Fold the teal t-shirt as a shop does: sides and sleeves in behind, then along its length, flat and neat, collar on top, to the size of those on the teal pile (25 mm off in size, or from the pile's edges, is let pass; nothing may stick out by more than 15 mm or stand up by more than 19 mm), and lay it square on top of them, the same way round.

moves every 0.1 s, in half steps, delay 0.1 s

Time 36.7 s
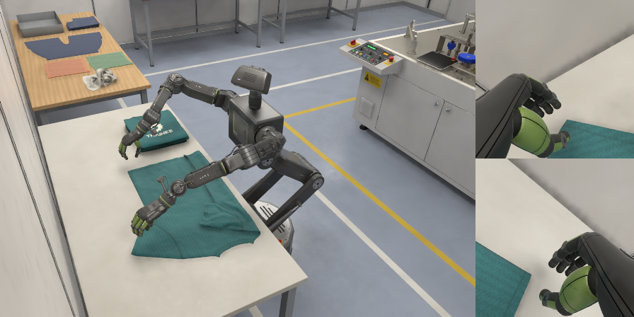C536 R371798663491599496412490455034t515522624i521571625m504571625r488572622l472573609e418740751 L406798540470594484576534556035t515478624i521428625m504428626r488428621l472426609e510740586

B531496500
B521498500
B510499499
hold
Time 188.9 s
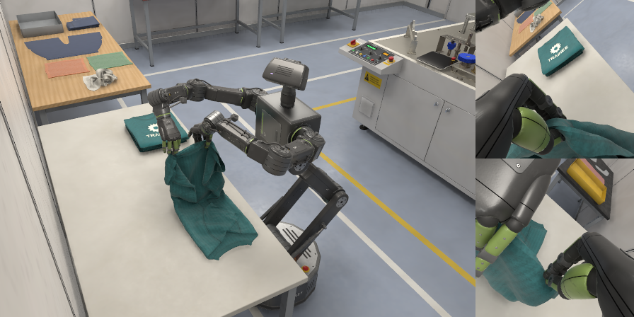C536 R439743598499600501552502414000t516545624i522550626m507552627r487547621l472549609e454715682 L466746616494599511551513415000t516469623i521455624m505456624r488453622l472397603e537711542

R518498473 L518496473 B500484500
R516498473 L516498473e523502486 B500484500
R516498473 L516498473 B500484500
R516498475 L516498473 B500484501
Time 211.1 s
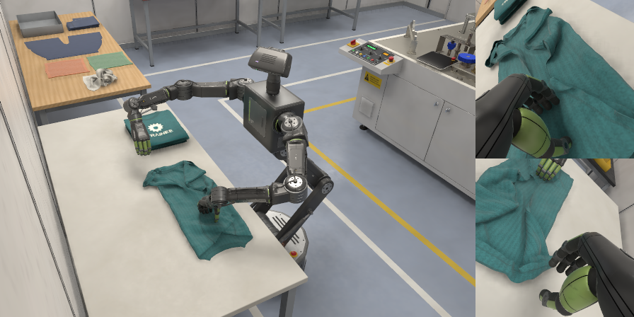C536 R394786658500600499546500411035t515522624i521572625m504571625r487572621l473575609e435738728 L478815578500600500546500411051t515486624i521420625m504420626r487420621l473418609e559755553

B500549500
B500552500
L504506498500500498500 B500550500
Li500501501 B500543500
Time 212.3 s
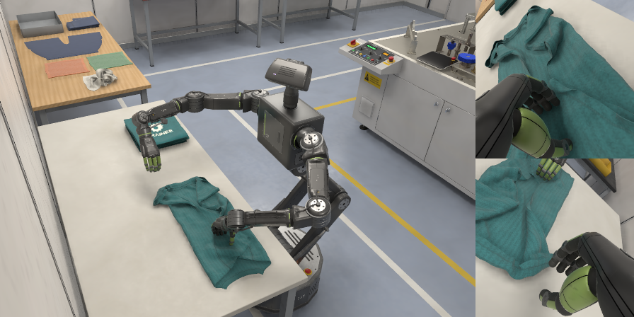C536 R410785628500600500546500411035t515522624i521572625m504571625r487572621l473575609e451738697 L494815547500600500546500411051t515488624i521423625m504422624r487420621l473418609e575755522

Lt501499500m500499501
Lt501499500i500499500
Lm500499501
Lt502498501
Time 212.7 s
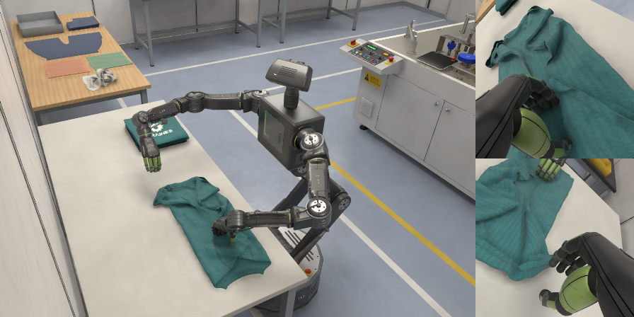C536 R410785627500600500546500411035t515522624i521572625m504571625r487572621l473575609e451738697 L494815547499600500546501411051t515487624i521421625m504421625r487420621l473418609e575755522

R502498498t500490500i500509500m500510500r500510500l500509500 L502498502500500500500i500499501
R503502490500500502500t500488500i500511500m500512500r500512500l501508500
R506504479498500504500l500507500
R510508469496500504500t500496500l500504500 Lm500499500
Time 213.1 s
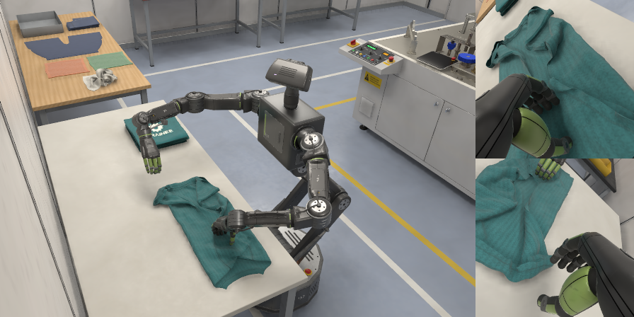C536 R410786625499600500546500411054t515513625i521581625m504581625r487582622l473582610e451738696 L494815547499600500546501411050t516486625i521421626m504421626r487420621l473418609e576755522

R509510463496500504500
R509512461496500506500 Lt500499500
R509514461496500506500
R509514463496500506500 Li499499499
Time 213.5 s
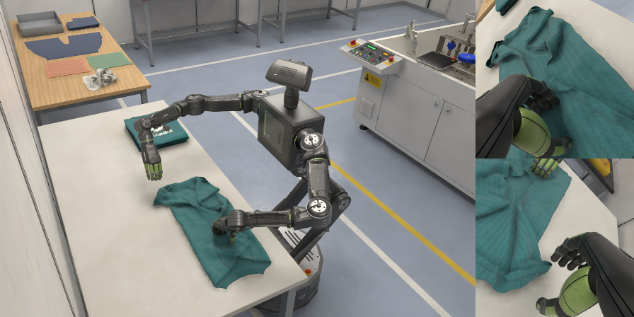C536 R412788617495600497546500411058t515510625i521583625m504583625r487584621l473586610e451740693 L494815547499600500546501411050t515486625i521421626m504420625r487420621l473418609e576755522

R509516463497500508500
R507520465495500508500
R508524467495498508500 L500500502i500499500
R504528474497500508500
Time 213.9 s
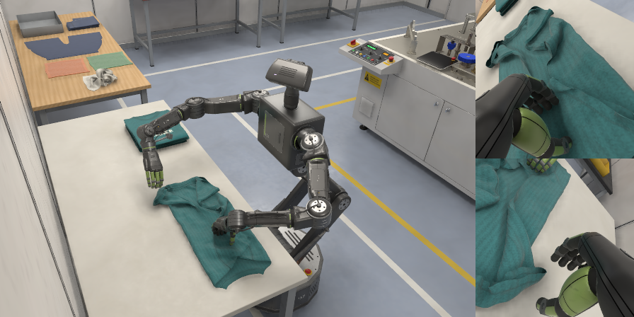C536 R413793608489599494546500411058t515510625i521583625m504583625r487584621l473586610e452742689 L494815547499600500546501411050t515486625i520420625m504420625r487420621l473418609e576755522

R502532478496500506500
R502536480496500506500
R503538484496500506500
R501538490496500504500 Li501500500m500500499
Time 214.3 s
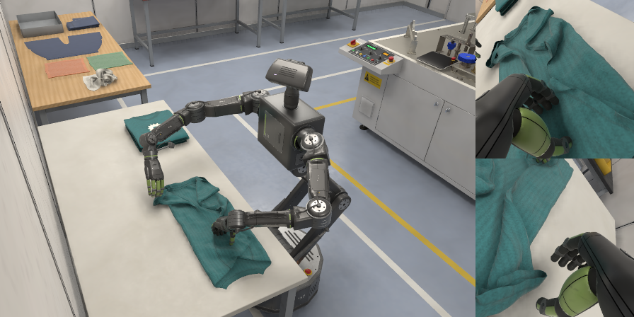C536 R414801603484598492546500411058t515510625i521583625m504583625r487584621l473586610e452746686 L494815547499600500546501411051t515486625i521420625m504420625r487420621l473418609e575755522

R500540496498500504500
R498540498
R498540500 Lt500499499
R500530502 Li500501501m500500501
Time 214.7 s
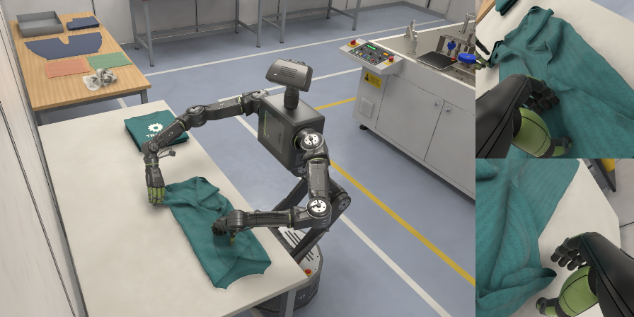C536 R413810601482598491546500411058t515510625i521583625m504583625r487584621l473586610e453750684 L494815547499600500546501411050t515486625i521420625m504420624r487420621l473418609e575755522

R502518502
hold
Lt499500500
R500498504 Lt499500501
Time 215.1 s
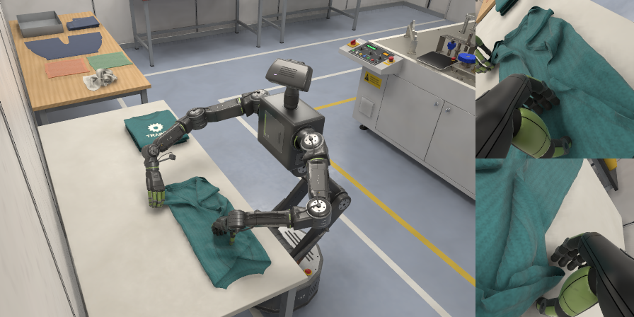C536 R413814601482598491546500411058t515510625i521583625m504583625r487584621l473586610e454753683 L494815547499600500546501411050t515485624i521421626m504421625r487420621l473418609e575755522

hold
Li500500499m499500500
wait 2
L502502502i500499500
L502504502
Lm500499500
hold
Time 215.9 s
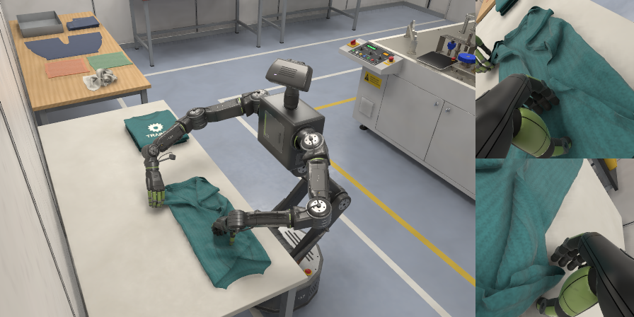C536 R413814601482598491546500411058t515510625i521583625m504583625r487584621l473586610e454753683 L494815547499600500546501411050t515486625i521421625m503421625r487420621l473418609e576755522

hold
Rt500506500i500495500m500495500r500495500l500497500 L500504500m501499501
R502500500 Lt501500500
Rt500505500i500495500m500495500r500495500l500497499
R500500502t500504500i500495500m500495500r500495500l500497499 L502504502
R500500502t500504500i500495500m500495500r500495500l500496500
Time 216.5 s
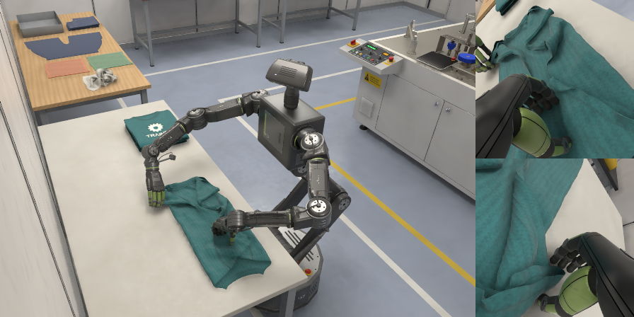C536 R413814601482598491546500411048t515516625i521578625m504579625r487579621l473582609e454753682 L494815547499600500546501411050t515485625i521421625m504421626r487420621l473418609e575755522

R502500502t500504500i500495500m500495500r500495500l500494500 Li499500501
Rt500504500i500496500m500495500r500495500l500494500
Rt500504500i500496500m500495500r500495500l500495500 Lt500500499m500499500
Rt500505500i500496500m500495500r500495500l500495500
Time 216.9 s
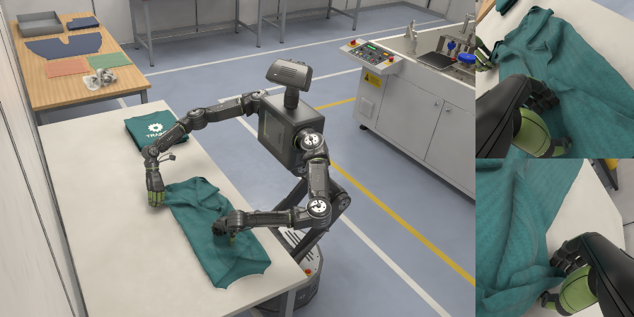C536 R413814601482598491546500411037t515520625i521572625m504572625r487573621l473576609e454753682 L494815547499600500546501411050t515486625i521421626m504421626r487420621l473418609e575755522

Rt500505500i500496500m500495500r500495500l500495500
Rt500505500i500496500m500495500r500495500l500495500
Rt500505500i500496500m500495500r500495500l500495500 Li500499499
Rt500505500i500496500m500495500r500495500l500495500 Lm499499500
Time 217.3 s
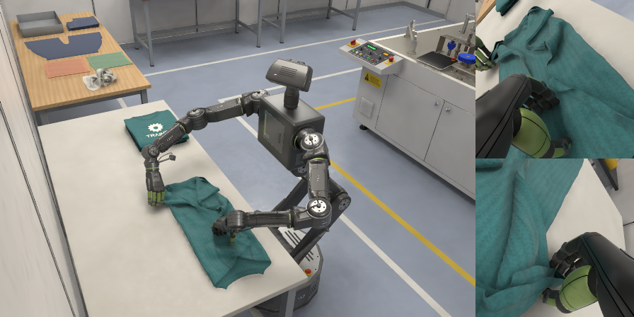C536 R413814601482598491546500411026t515526625i521567625m504566625r487567621l472570609e454753682 L494815547499600501546501411050t515486624i520421626m504421625r487420621l473418609e575755522

Rt499505500i500496500m500495500r500495500l500495500 Lt500499501
Rt499505500i500496500m500495500r500495500l500495500 Li501500500
Rt500506500i500495500m500495500r500495500l500495500 L502504502
Rt500506500i500495500m500495500r500495500l500495500
